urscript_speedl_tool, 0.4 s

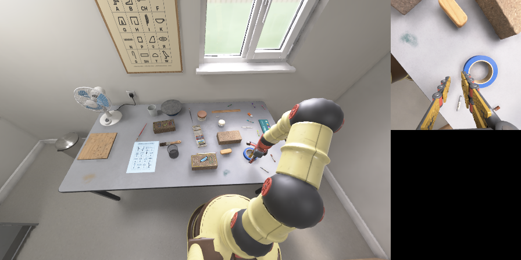R 420 912 413, -2 100 0, 48 0 88, 30. Base. Head -3 53. Camera 993, 0 80 60, 100 0 0

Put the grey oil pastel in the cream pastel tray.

speedl(in_tool([-0.254, 0.007, 0.007, -0.01, 0.00, 0.38]), a=5)
rq_move(197)
set_base([0.000, 0.000, 0.000])
set_head([0.00, 0.00])
